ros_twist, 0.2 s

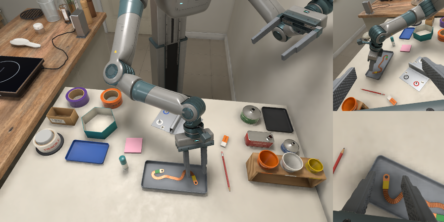R 762 -344 80, 45 -12 -88, -26 -97 0, 51. L 604 12 421, 1 -88 -48, -99 6 -13, 128. Camera 985 -588 813, -57 30 -77, 46 89 0

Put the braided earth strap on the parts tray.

right_twist: {linear: {x: -0.085, y: 0.013, z: 0.190}, angular: {x: 0.00, y: -0.01, z: 0.00}}
right_gripper: {position: 0.065}
left_twist: {linear: {x: 0.000, y: 0.000, z: 0.000}, angular: {x: 0.00, y: 0.00, z: 0.00}}
left_gripper: {position: 0.128}
